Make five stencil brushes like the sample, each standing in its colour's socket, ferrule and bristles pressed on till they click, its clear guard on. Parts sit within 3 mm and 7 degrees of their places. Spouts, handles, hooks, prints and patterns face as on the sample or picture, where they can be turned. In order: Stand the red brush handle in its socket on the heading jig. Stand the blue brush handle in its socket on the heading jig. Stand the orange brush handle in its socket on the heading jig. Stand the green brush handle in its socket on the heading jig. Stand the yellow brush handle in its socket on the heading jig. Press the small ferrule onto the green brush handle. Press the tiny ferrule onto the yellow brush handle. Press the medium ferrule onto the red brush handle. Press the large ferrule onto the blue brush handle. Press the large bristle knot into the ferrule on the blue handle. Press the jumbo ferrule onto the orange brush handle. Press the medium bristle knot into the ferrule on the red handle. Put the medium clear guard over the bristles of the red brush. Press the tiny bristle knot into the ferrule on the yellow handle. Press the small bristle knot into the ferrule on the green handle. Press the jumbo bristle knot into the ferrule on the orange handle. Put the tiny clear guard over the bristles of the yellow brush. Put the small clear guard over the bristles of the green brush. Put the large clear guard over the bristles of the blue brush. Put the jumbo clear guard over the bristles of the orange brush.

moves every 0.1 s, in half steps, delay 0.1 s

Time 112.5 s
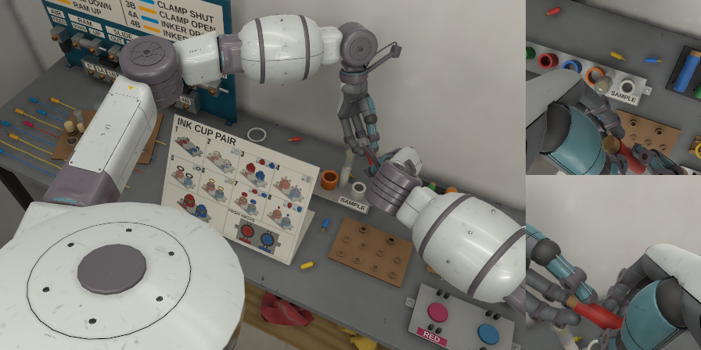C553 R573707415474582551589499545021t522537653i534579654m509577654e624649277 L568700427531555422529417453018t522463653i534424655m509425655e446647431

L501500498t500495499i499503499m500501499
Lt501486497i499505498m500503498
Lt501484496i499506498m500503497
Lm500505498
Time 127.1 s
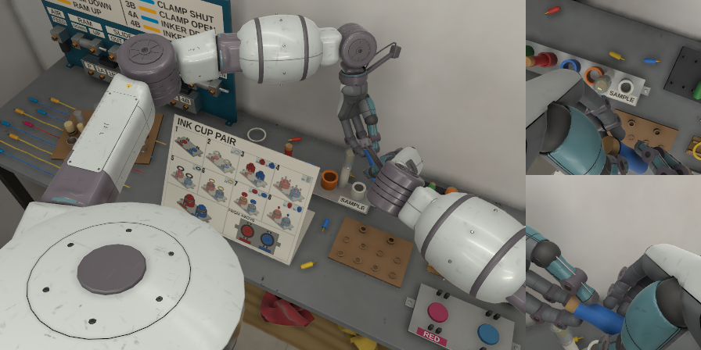C553 R574706415474581552589500546040t521528654i534588655m509588655e624647277 L568700426533555423529417453020t522464653i534425654m509423655e445645431

Rt500498499i500502499
hold
R501498498t500500501
R504488491t500500501
R510474482
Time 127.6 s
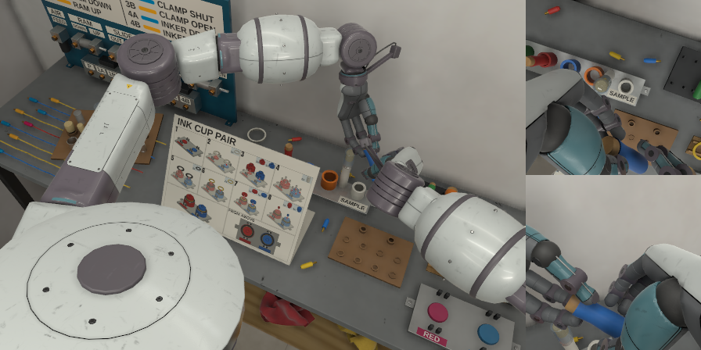C553 R574706415474582552589500546043t521526653i534590654m509590654e624647276 L568700426533555423529417453020t522464653i534425654m509423655e445645431

R515458474500502500500 L495498502504502502500
R523454471498504499500 L486498507512502503500
R533470479494508500500 L479498515519504506500
R541494491489514500500 L470500520527506509500
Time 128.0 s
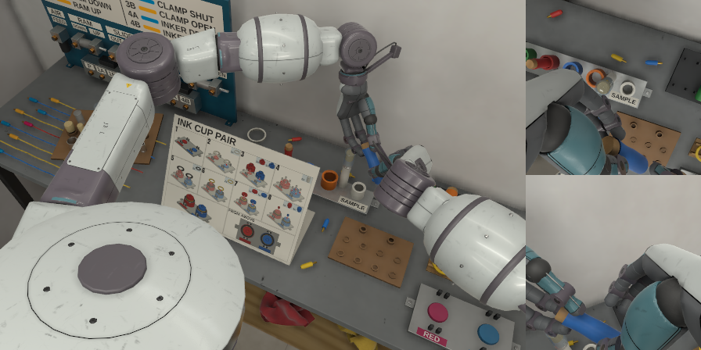C553 R578698409475582552590500544043t521526654i534590654m509590654e625644269 L567701428531559426529420448020t522464653i534425654m509423655e444643431

R549518508485522500500 L466500525533508509500
R558530516483526499500 L462502528535508510500e480456496
R563538520478530500500e492488551 L460502529537508511500m499511495e481454494
R568540518478532500500e489488556 L459502526538508512500t500486497e480456491
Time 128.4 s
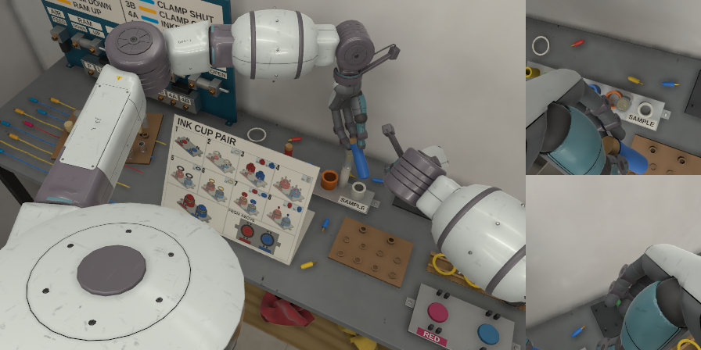C553 R589702410482587546595504529043t521526654i534590654m509590654e624642276 L559702433523576440531436430020t522464653i534425654m509423655e440635430

R570540519477534497500 L459500526538508512500t501485496e483458493
R572544519477534497500 L459504526537508511500t501483495m499511495
R572540524477534497500 L461500527537508511500t501481495i499507498
R571546521477532499500 L459506524536508513500t501480495m499512495
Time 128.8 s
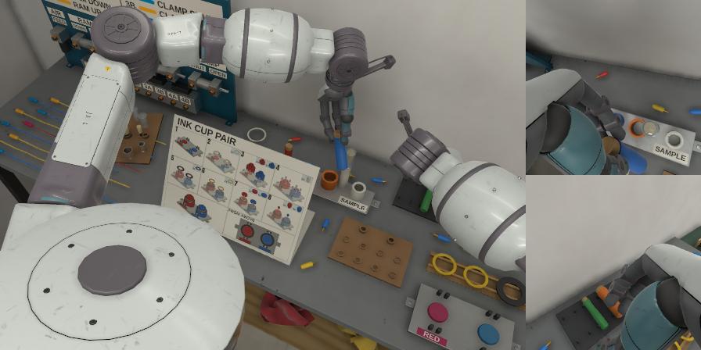C553 R606712414493594532600507502043t521526654i534590654m509590654e621641288 L548703441512593465530462412019t522464653i534426654m509424654e436627429

R571544521477532499500 L461504525538508514500
R574542520479534498500 L461504525537508511500t500486496i499505498m500510496e489466491
R573542522479534498500 L465508522533508509500t500484496i498506498m500511496
R571544521479532498500 L468516519529506508500
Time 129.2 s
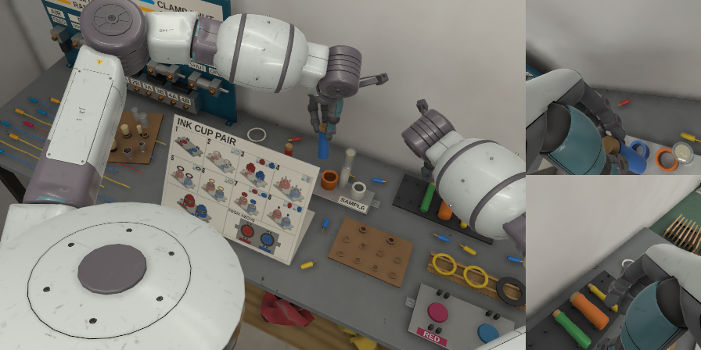C553 R620721417498598520598506481043t521526654i534590654m509590654e616644303 L541704446504599486527486405019t522464653i534426654m509424655e433621427

R567554522479530498500 L475542513521504507500
R561564519482526497500 L485564511513502505500t499486497i499505499m500510496
R544576514486520496500 L493580506e516534509
R527582509493512497500 L499580502502500501500t499486496e518534508
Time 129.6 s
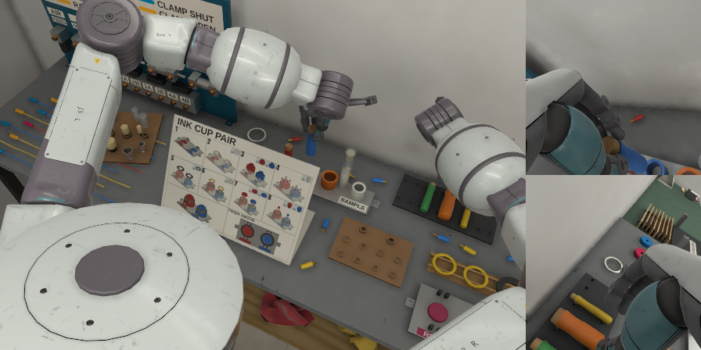C553 R633732421501600506592501461043t521526654i534590654m509590654e610651317 L536713450500600500525500403020t522465654i534426655m509424655e434625429

R512566503 L501562498e515528506
R503544499 L501542498e508524506
R498516499 L501518498e506512502
R498508499 Le502504501
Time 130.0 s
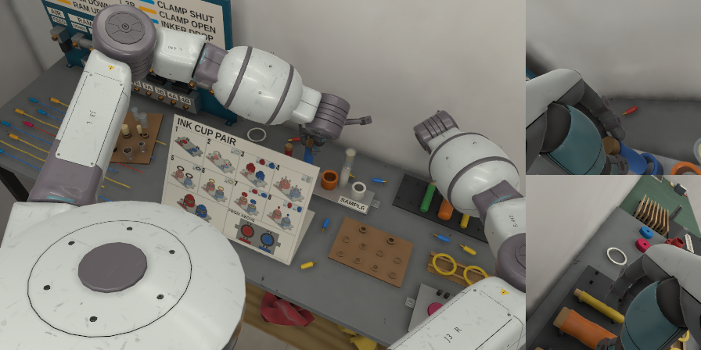C553 R635745421502600503591500458043t521526654i534590654m509590654e609657320 L536726450500600500525500403020t522465653i534426655m509424655e436630430

hold
hold
L504508506497500501500
L508514512
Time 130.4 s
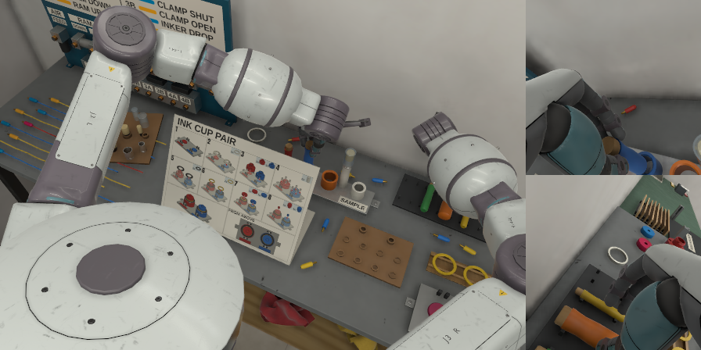C553 R635745421502600504591499458043t521526654i534590654m509590654e609657320 L536726450500600499525500403020t522465653i534426655m509424655e436630430

L509520510497500501500
R500502500 L505522504
R500514500 L500524500
R502530501 L500526500500500500500
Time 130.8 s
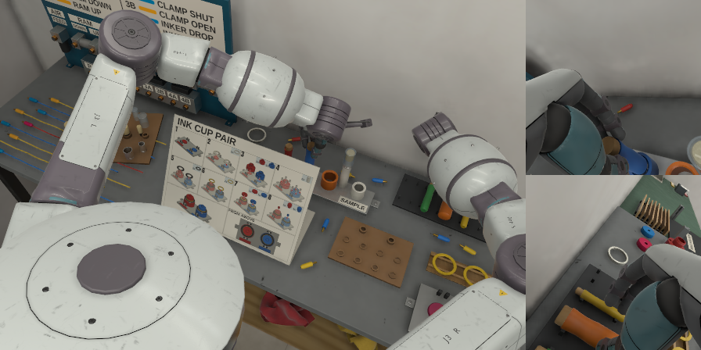C553 R635746421502600504591499458043t521526654i534590654m509590654e609657320 L537731451499600498525498403020t522465653i534426655m509424655e438633430

R502548501 L500530500
R504556502 L499532502e508512501
R502550501500498500500 L499530502
R501536498 L500522500
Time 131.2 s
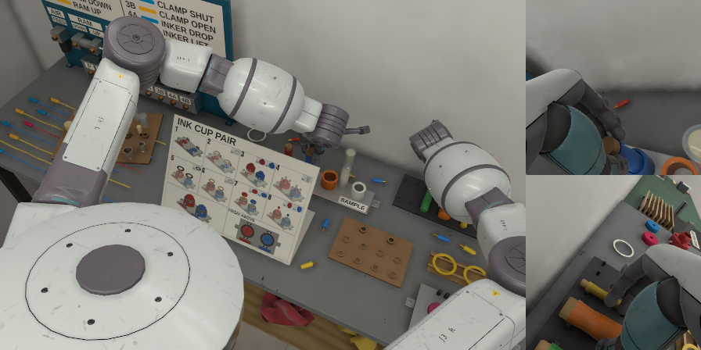C553 R635755422502600503591500458043t521526654i534590654m509590654e608663322 L537736451499600498525498403020t522465653i534426655m509424655e440636431

R501518498 L501512498
hold
Lt499484496i499505498m499511495
Lt500482496i499506498m499512495
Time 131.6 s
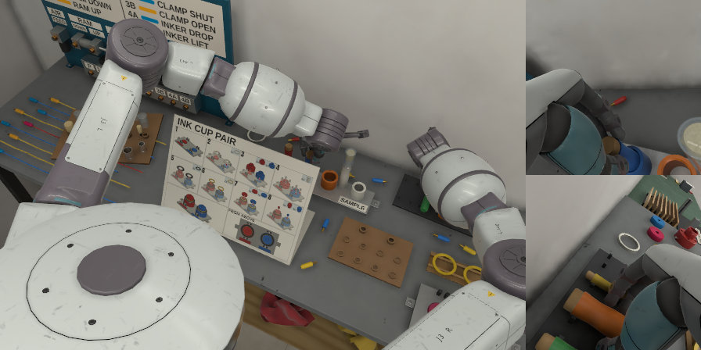C553 R635759421502600504591499459043t521526654i534590654m509590654e607664322 L537738451499600498525499403019t522465653i534426654m509424654e440637431

Lt500480494m499513494
Li499506498
Rt500504499i500497500m500497500 Lt500490498i499503499m500507498
Rt500506499i500496500m500495500 Lt500501500i499500500m500501500
Rt500505500i500496500 Li500499500m500499500
